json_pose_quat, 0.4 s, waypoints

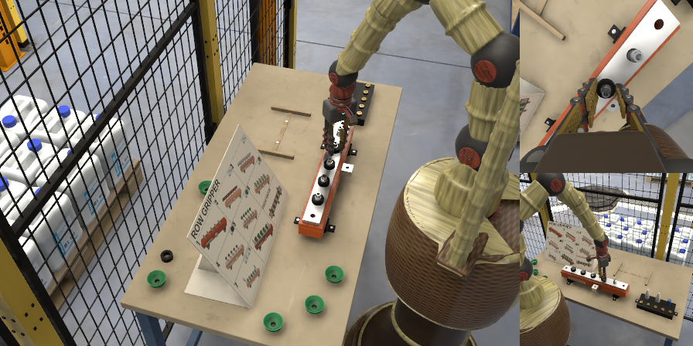R 467 -83 932, 0 0 -100, -49 -87 0, 33. Base. Camera -142 1054 2136, 44 -54 -72, -79 -61 -2
{"arm": {"position": [0.467, -0.083, 0.932], "rotation": [0.001, 0.967, -0.253, 0.002], "gripper": 0.033}, "base": [0.000, 0.000, 0.000]}

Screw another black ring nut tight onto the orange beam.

{"arm": {"position": [0.468, -0.083, 0.932], "rotation": [-0.002, 0.812, -0.584, 0.003], "gripper": 0.023}}
